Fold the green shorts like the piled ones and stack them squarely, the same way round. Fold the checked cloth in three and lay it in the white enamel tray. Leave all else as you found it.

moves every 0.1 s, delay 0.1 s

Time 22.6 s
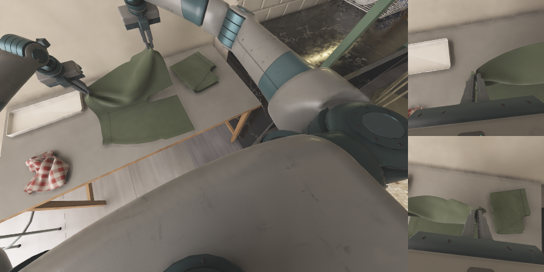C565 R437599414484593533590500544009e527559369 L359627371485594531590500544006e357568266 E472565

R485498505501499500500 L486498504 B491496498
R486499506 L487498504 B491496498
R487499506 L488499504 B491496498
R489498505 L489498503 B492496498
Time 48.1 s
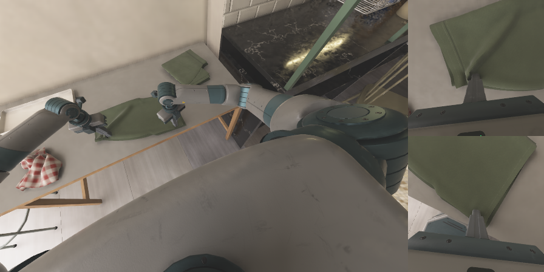C565 R462667347492599507568500574000e550612351 L372667331497599510595499533000e352585244 E472565

R516499504 L481499494
R515499503e513501499 L481499494
R514499503 L482499493
R514500503 L482499493
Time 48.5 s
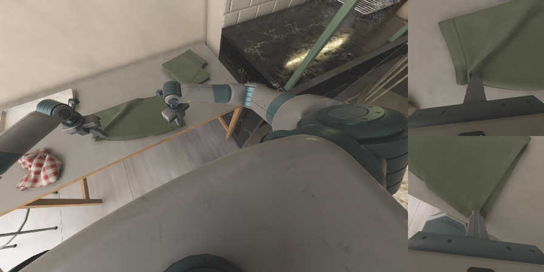C565 R467667349492599507568500574000e555612351 L365667329497599510595499533000e351584241 E472565

R513499504 L482499493
R512500503 L484499494
R510500502 L486499494
R508500501 L490499495
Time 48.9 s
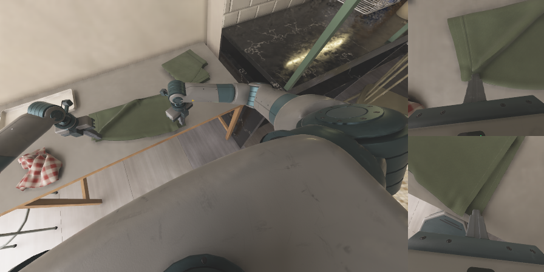C565 R471668350492599507568500574000e559612351 L359667327497599510595499533000e350583238 E472565

R506499501 L492499496
hold
R503499500
hold
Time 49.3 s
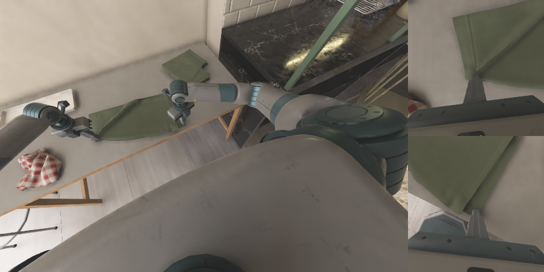C565 R472668350492599507568500574000e561611351 L357667326497599510594499533000e349583236 E472565

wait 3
R501500500
R501501500 L501500500
L501501500
R500501499
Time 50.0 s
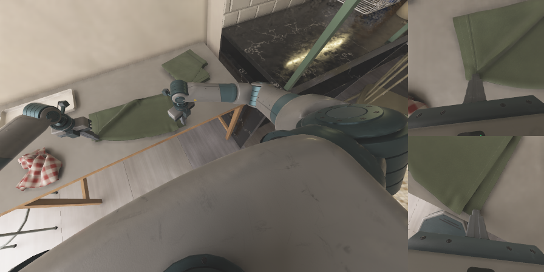C565 R472668350492599507568500574000e562611351 L357667326497599510594500533000e349583236 E472565

R500501499 L501501499
R500502499
hold
R501501500 L500500500
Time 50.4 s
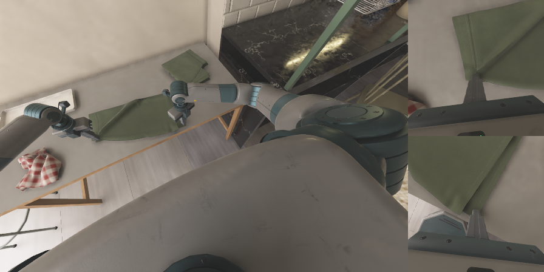C565 R472669350493599507568500574000e562612351 L357668326497599510594500533000e349583237 E472565

R501501500
R501501500
hold
hold
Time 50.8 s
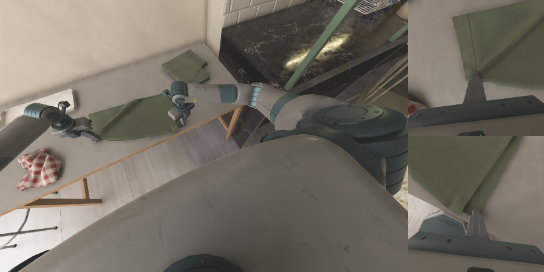C565 R472669350493599507568500574000e562612351 L357668327497599510594500533000e349583237 E472565

hold
R500495500
R499489499499500500500
R495482498499500499500
R491479495498500498500 L501499499
R485483492
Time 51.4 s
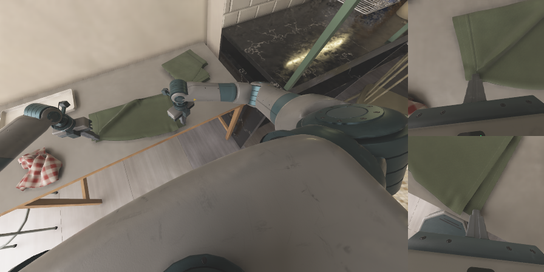C565 R471666350493600506568500574000e559610352 L357668327497599510594500533000e349583237 E472565

R481490489
R478496486499500499500e473498503
R477498486e473494505
R478501487e474494504
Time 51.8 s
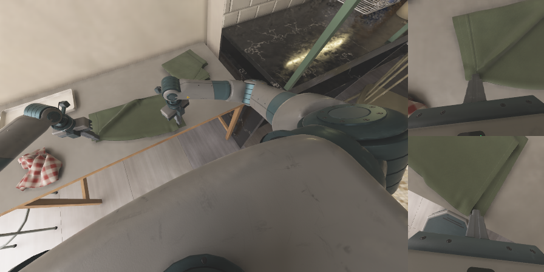C565 R466663347494600505568500574000e553610353 L357668326497599510594500533000e349583237 E472565

R480506488
R486510491
R492514494
R497513497
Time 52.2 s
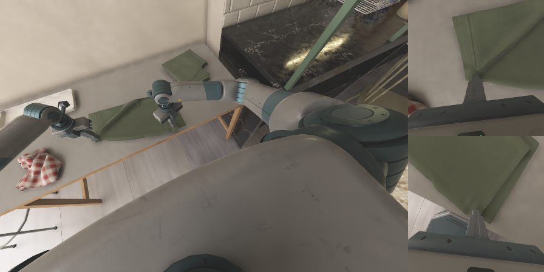C565 R459665343495600505568500574000e545609353 L357668326497599510594499533000e349583237 E472565

R499511499 L501498500
hold
hold
hold
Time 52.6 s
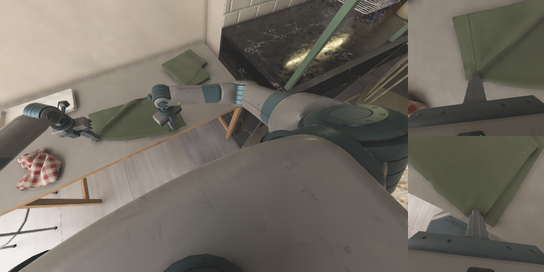C565 R458668343495600505568500574000e545610352 L357668326497599510594500533000e349583237 E472565

hold
R504499501
R507499502
R509500504500501501500
R509500505
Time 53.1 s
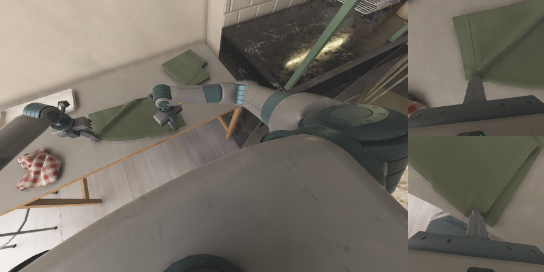C565 R459668343495600505568500574000e546610352 L357668326497599510594499533000e349583237 E472565

R509500505
R509499505500500500500
R509499504 L503500500
R509499505 L505499500
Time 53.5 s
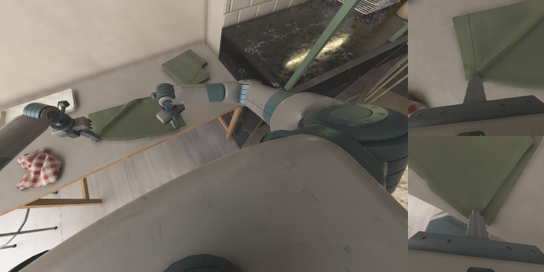C565 R462668345494600505568500573000e549609353 L357668326497599510594500533000e349583237 E472565

R509499505 L507499501
R509499505 L508499501
R509499505 L508499502
R509500505 L508499502
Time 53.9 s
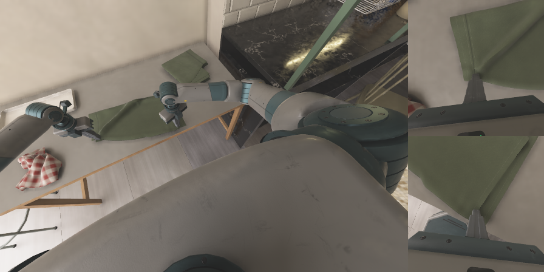C565 R465668347494600505568500573000e553608354 L359668327497599510594500533000e350583237 E472565

R509500505 L508499502
R509500505 L508499501
L506499501
hold
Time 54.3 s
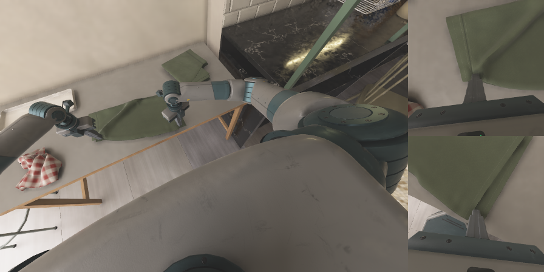C565 R467668349494600505568500573000e555608354 L361668327497599510594500533000e350583238 E472565

R502499500
hold
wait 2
R501494500 L501496499499500500500
R500490500499500499500e495498501 L501493499498500500500
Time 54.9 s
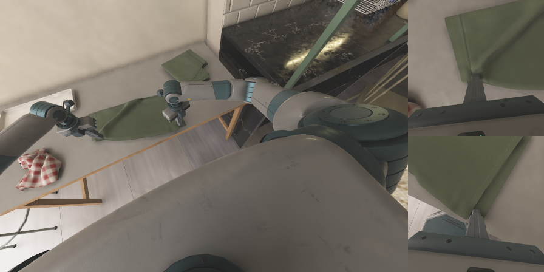C565 R467668349494600505568500573000e556608354 L361668328497599510594500533000e350584238 E472565

R497485499498499498500e489496503 L501488496496499499500
R493484498498499497500 L501485494494498498500
R488487495 L500486491494497498500
R483493492 L499489490496496499500
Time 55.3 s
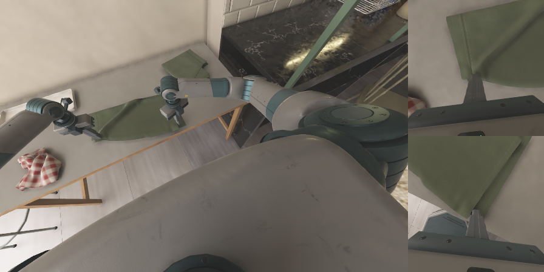C565 R466664349497600503568500574000e553607355 L361664326498600505594500534000e350582239 E472565

R481500490 L499494488497494499500
R481504490 L499496488497492499500
R486509493 L500498490497492499500
R492511496 L500500493498493499500
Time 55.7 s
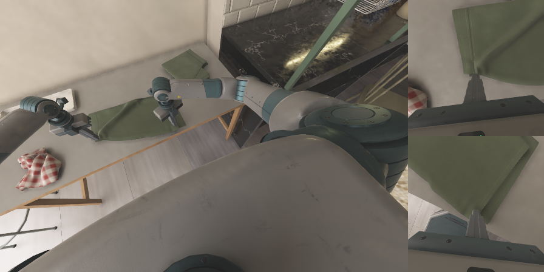C565 R459664346498600503568500574000e545607354 L361662323499600501591500542000e349581239 E472565

R497512498 L500501495
R500509499 L501501497499497500500
R500506499
L501500499
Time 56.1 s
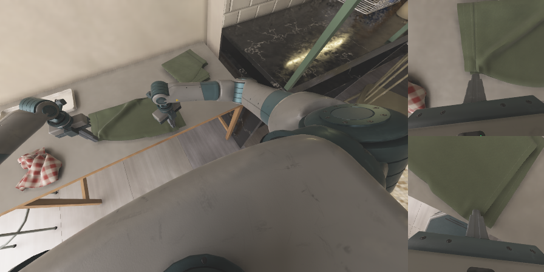C565 R458668345498600503568500574000e544608353 L361663321500600500589500546000e349581238 E472565

hold
R501499499
R501499499
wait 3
R501500500
R501501500
R501502500
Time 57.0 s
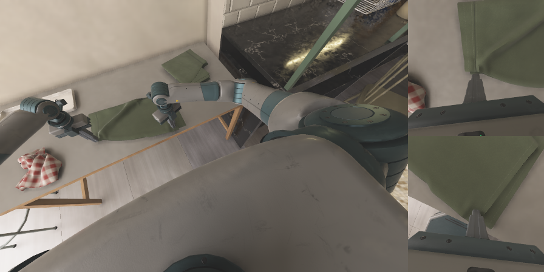C565 R458668345497600503568500574000e544608353 L361663321500600500589500546000e349581238 E472565

R501502499
R501502499
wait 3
R501500499
R502500500
R505501502
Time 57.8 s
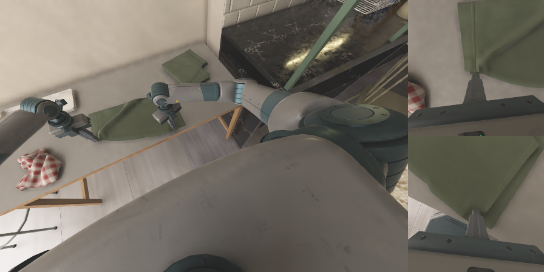C565 R458669345497600503568500574000e544608353 L360663322500600500589500546000e349581238 E472565

R507501503
R509501504
R510501504
R511501505
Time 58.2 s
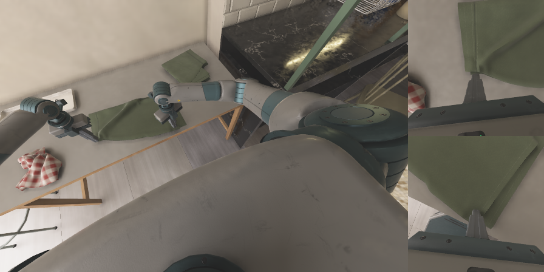C565 R460669346497600503567500574000e546608354 L361663322500600500589500546000e349581239 E472565

R509501504
hold
R504501501
hold
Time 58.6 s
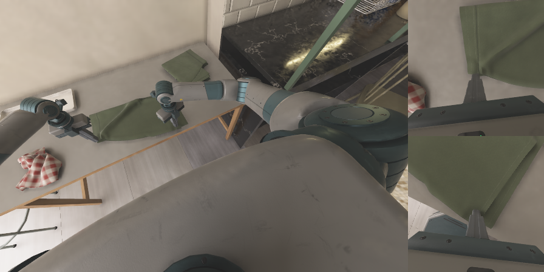C565 R461669347497600503567500574000e548608354 L361663322500600500589500546000e349581238 E472565

hold
L505501500499500499500
L508504500497500498500
L508507500497500498500
L506509499497500498500
L504510499498500499500
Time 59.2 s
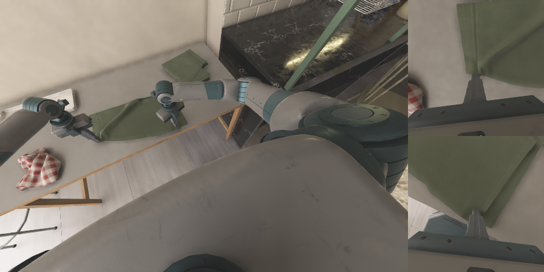C565 R462669347497600503567500574000e548608354 L362664322502600497589500546000e350582240 E472565

L503510499
hold
hold
L501500500
